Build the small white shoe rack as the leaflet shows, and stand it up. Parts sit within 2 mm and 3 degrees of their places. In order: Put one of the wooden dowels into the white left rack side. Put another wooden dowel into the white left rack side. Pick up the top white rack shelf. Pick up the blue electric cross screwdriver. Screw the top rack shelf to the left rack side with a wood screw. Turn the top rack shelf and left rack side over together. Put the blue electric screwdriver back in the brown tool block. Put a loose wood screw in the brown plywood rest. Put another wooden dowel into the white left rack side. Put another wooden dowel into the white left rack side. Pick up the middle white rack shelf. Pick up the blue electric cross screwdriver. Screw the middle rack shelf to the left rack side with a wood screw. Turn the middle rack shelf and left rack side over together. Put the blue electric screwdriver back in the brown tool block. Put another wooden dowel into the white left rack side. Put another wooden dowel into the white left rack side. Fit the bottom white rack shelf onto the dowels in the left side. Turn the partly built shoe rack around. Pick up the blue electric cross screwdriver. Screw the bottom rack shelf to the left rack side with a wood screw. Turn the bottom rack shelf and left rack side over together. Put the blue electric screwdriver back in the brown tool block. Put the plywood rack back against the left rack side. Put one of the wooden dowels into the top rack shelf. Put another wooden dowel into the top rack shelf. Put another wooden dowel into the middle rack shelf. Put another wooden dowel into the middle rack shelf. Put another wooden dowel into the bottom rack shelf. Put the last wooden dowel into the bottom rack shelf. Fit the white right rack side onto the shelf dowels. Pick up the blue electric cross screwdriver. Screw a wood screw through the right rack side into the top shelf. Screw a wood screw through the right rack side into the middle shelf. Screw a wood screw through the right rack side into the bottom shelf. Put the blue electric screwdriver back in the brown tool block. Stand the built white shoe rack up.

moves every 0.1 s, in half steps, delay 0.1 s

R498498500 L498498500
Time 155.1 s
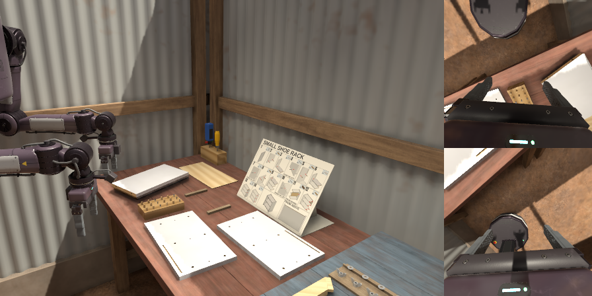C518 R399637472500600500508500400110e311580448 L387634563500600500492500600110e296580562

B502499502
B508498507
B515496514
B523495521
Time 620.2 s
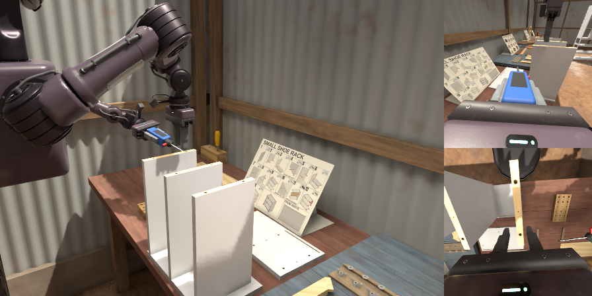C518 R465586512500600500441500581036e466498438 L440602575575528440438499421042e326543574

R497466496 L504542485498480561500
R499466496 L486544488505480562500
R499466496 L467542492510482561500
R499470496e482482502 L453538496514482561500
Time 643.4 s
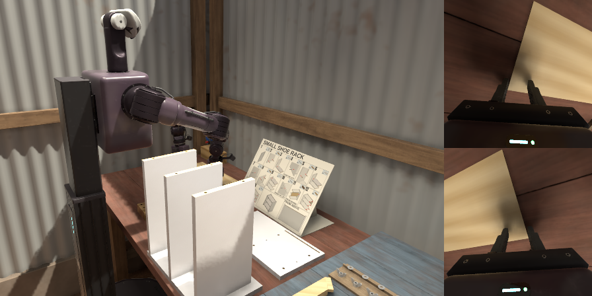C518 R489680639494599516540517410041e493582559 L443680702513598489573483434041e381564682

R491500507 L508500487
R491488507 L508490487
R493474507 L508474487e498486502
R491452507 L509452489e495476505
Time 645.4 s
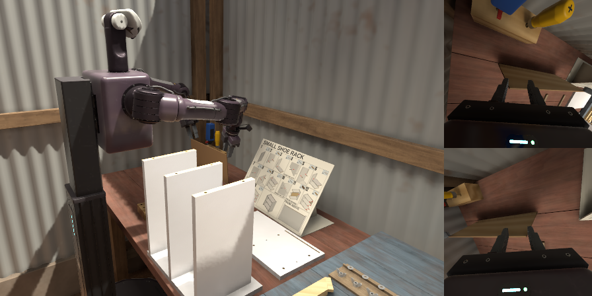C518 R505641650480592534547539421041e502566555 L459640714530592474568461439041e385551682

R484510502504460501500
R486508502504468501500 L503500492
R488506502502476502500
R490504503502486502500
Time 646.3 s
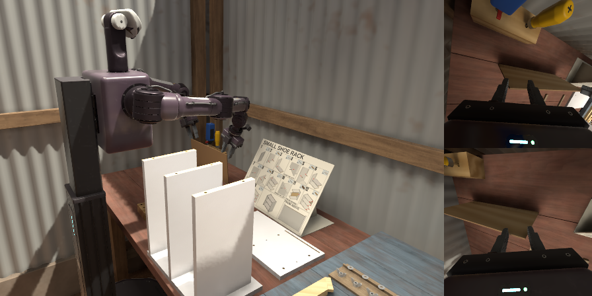C518 R504642650471592528565540436041e497563562 L459640714530592474568460439040e385551682

R497508492 L493472505500494500500
L497466496501486504500
L506474485501474510500
L515492476500462514500
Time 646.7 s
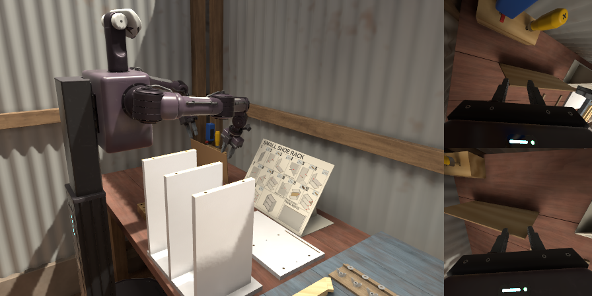C518 R504642650471591529566541437041e498563561 L458636715531592475571460442037e383550682

L520500469500450516500
L519502465500444518500e504500499
L521500463501442520500e518498500
L523500461501440522500e534496497
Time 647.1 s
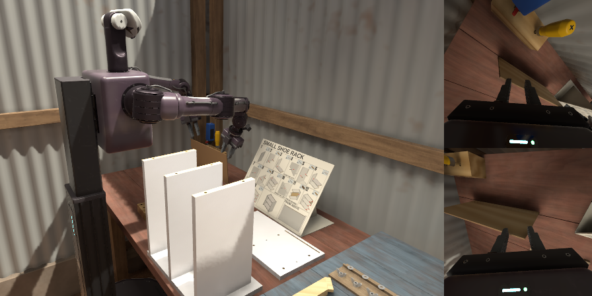C518 R504642650470591529565542437041e498563561 L462635709525596487593472477028e381549682

L521502459501438522500e540498497
L519500461503438520500
L519500463501442520500
L519502461501444520500e563492487
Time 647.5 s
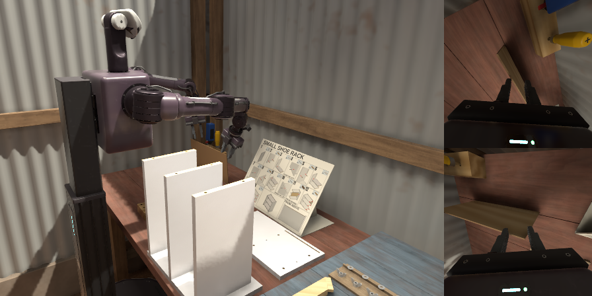C518 R504642650470591529565542437041e498563561 L467635700514599497597487521028e390549681

L517500463500448518500e566474481
L519498463502456514500e564476479
L531500449501470510500e561484477
L545502431501482506500e563494475
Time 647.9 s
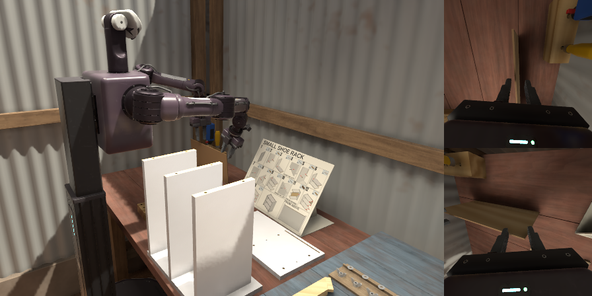C518 R504642650470591529565542437041e498563561 L472636692502600501584498554028e402544678

L552504422501492504500e561504473
L550510426e561510471
L534530451
L515552476
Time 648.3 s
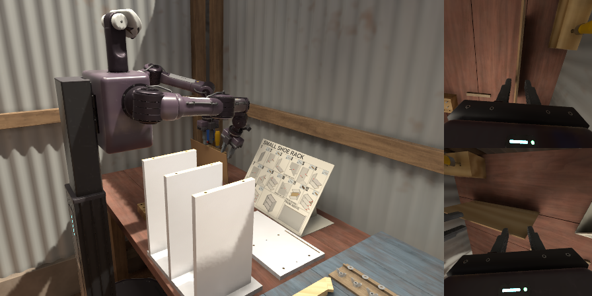C518 R504642650470591529565542437041e498563561 L481637678499600501581500559028e412545673

L503564492
L499562496
L498550498
L500534498500500498472
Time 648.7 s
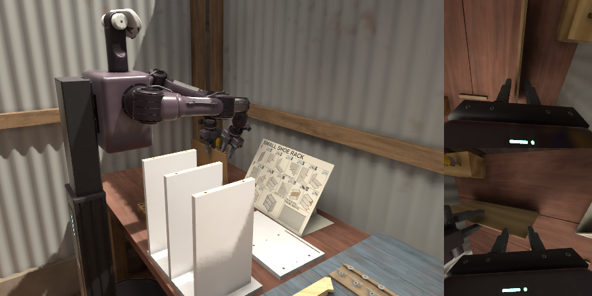C518 R504642650470591529565542437041e498563561 L484650675499600501581500559028e416552672

L500516498
hold
hold
hold
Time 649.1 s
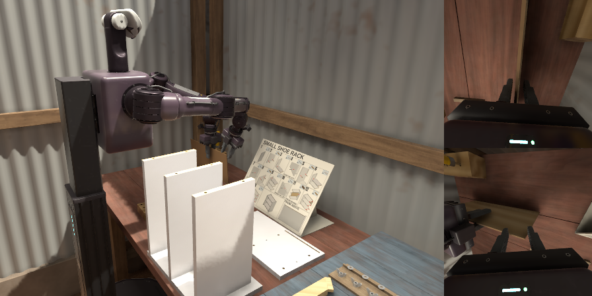C518 R504642650470591529565542437041e498563561 L484655675500600500581500559009e416555672

L498500498
hold
hold
R504492483
R514474470
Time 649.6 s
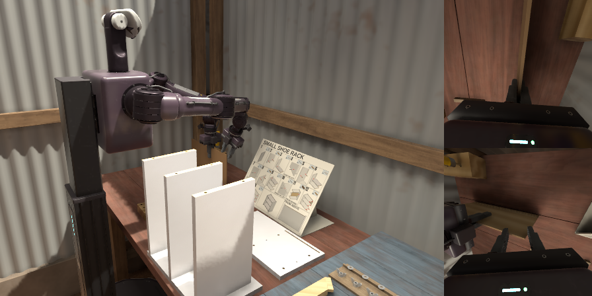C518 R504642650470591529565542437040e499563560 L484655675500600501581500558004e416555672

R532456451
R540448438502498498488 L497496496
R531448449505486495500 L497480496
R516448470511470490500 L500462498
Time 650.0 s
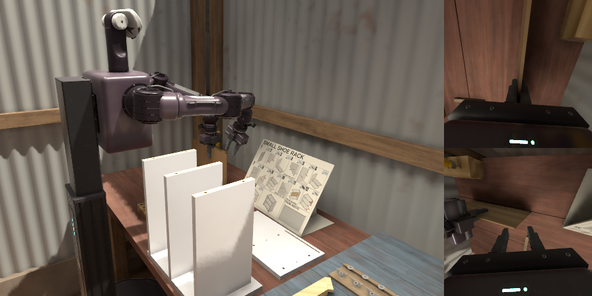C518 R510635641471591529566541437040e505560551 L484655676500600500581500558004e416554672

R502448488516456486500 L500454498498500498500
R497448494518450483500 L497460496495500497500
R498446498518448481500 L499468496494500497500
R499446496518446481500e495456505 L499474496491500495500
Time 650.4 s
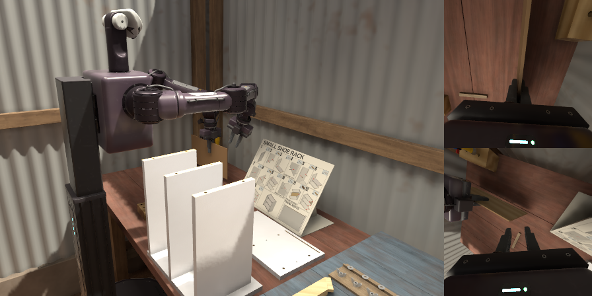C518 R513622638472591531587538469028e508551545 L484646675502600498581500559004e413550673

R497446496518446481500e493454505 L501474496491500493500e491490505
R497446496518446481500 L501470494489500491500e487488506
R497446496518446481500 L499468494489500491500
R497448496518446481500 L499470494489500491500
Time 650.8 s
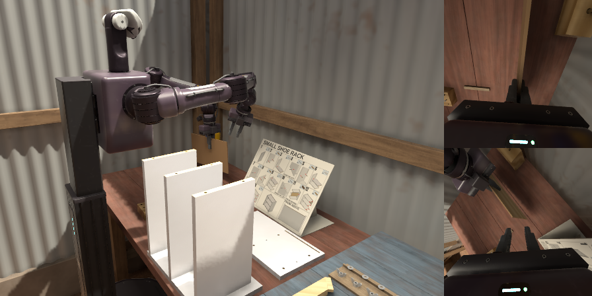C518 R513612638472591531596527507028e508543544 L484642675506599491581500559004e409548675

R498446498518446481500 L501470494489502491500
R497446496518448481500 L501470496489500491500
R497446496518448481500 L501470494487500492500
R499448496515446480500 L499470494487500492500
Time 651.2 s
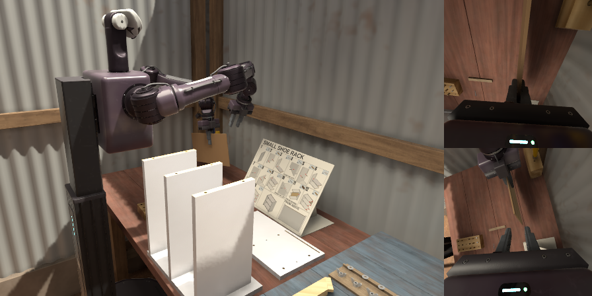C518 R513600638472590532587510548028e506535544 L485635674513598482581500558004e404547677

R498446498517446479500 L501470494489500491500
R497446496517446479500 L499470494489500491500
R499446494517446479500 L501468492489500491500
R499446496518446481500 L501468490489502491500
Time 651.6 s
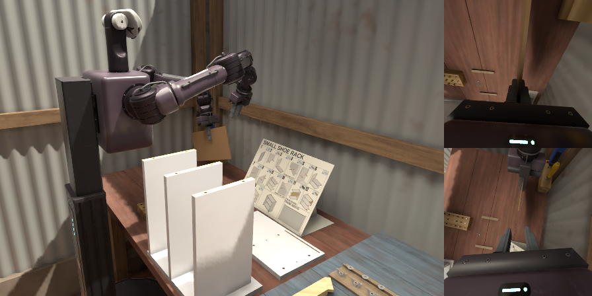C518 R513587638473591532556488582028e502524544 L485629673520594472581501558004e398547679

R499446496516448482500e471458510 L499470490489502493500
R499446496515448480500 L501470490487500492500
R497446496517446479500 L500468488487500492500
R497448496517446479500 L496470486489500491500
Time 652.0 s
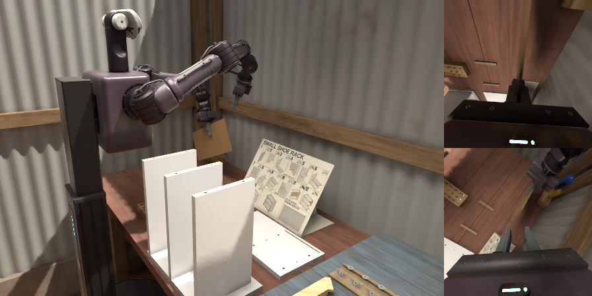C518 R513575638473591532517472594028e496514544 L486622672525589463582501558004e394547680

R499448494517446479500 L498472482489500491500
R497446494515448480500 L497476478487500492500
R495446495515448480500 L499476476487500492500
R493448493517446479500 L496476474489500491500
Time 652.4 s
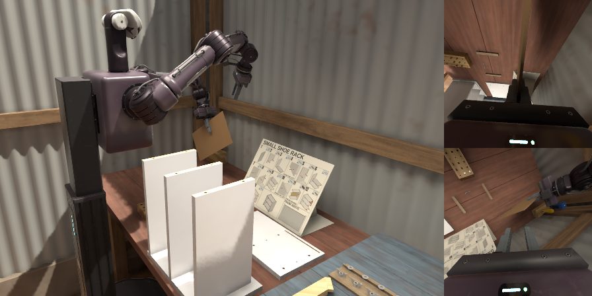C518 R513565638474591533478462590028e492508544 L485617669530584456582501558004e391548681

R488450489517446479500 L496478474489500491500
R482452486515448480500 L496480472487500492500
R473458483515448480500 L496484470487500492500
R465466479515446480500 L494488471489500491500
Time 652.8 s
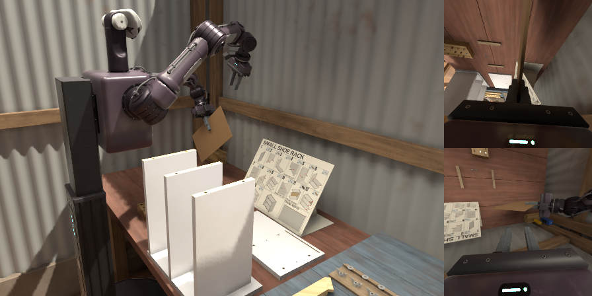C518 R510553636475591533435459564028e485500540 L485613663536577447582501558004e385551682

R460476475515446480500 L496486468489502491500
R456484474515446480500 L493488467489502491500
R454494474515448480500 L496490468489500491500
R452502474515448480500 L496494468487500492500
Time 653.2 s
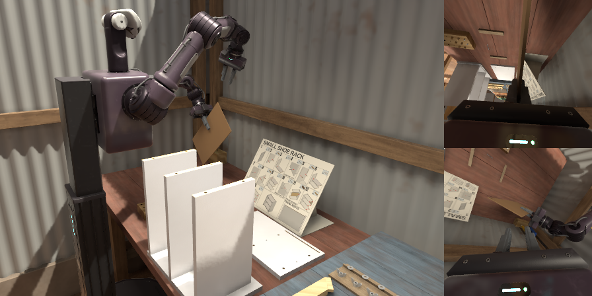C518 R502549632476591533412465531028e483496533 L484611658540570441582501557004e381553683

R454512476515446480500 L496494470487500492500
R459520477515446480500 L494494471487500492500e484508500
R469530480515448480500 L494494471489500491500
R480536485514452482500 L494494469488500489500
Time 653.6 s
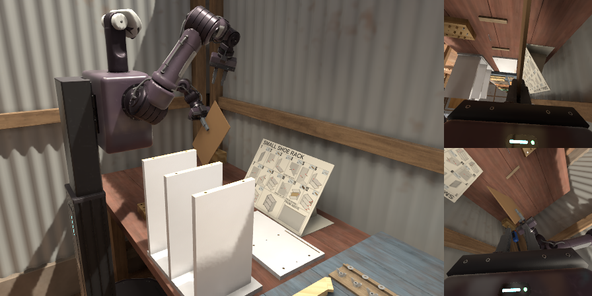C518 R492551628476591534403479489028e482493524 L483610652544562435582502557004e376556683

R486538490512458484500e512506498 L494494469487500492500
R493534493510462484500e514508502 L496494468487500492500
R497530496508470487500e513508506 L496496470489500491500
R499524496507476491500e513510508 L494496471489500491500
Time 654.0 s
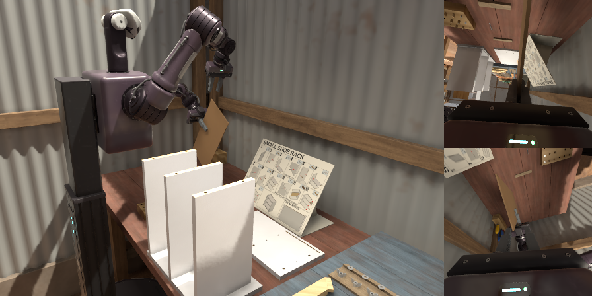C518 R489560626477591535412496453028e484494521 L482609644548551429582501557004e371559682

R496522499505484495500e514510510 L494494473489500491500
R494522503504492497500e510510513 L495494476491500493500
R493524505e508510517 L496494484
R493522505 L497496492498500498500
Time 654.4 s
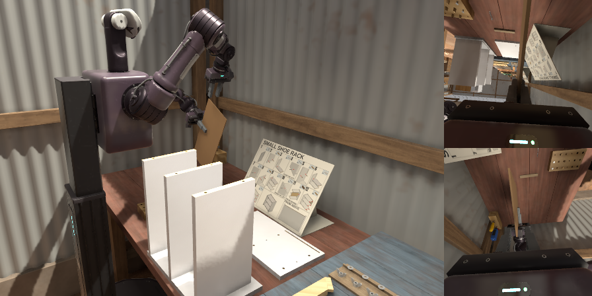C518 R489565627477591535417500445028e486495522 L481609640551544426582501557004e368561682

R496512503
R498504498
hold
hold
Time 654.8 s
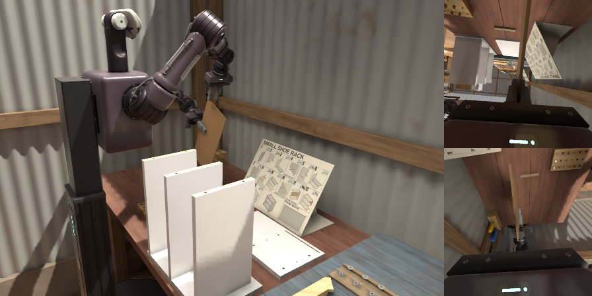C518 R488568628477591535417500444028e487496523 L481608639551542425582501557004e368562682

hold
hold
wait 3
R497514505498498500500
R496530515
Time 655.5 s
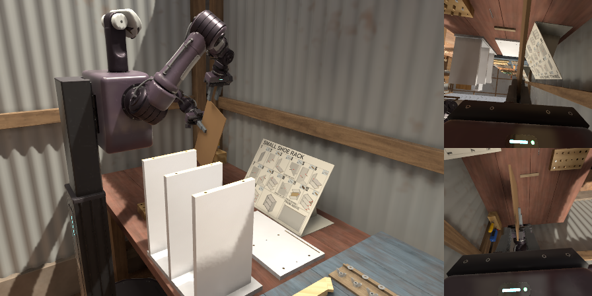C518 R488568628477591535417500444028e487497524 L481608639551543425582501557004e368562682

R492540517498498500500 L500498498
R488544516
R486544514
R486542512
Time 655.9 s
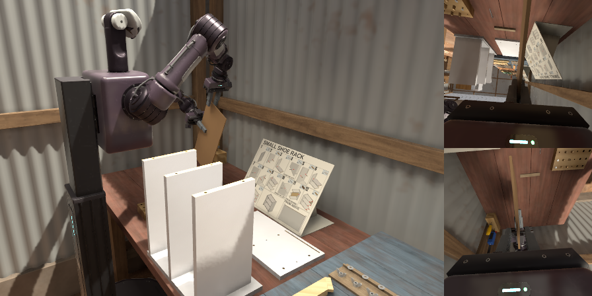C518 R486578633476591533418499443028e489500531 L481609640551543425582501557004e368562682

R489534508
R493526505
R494514503
R498504498
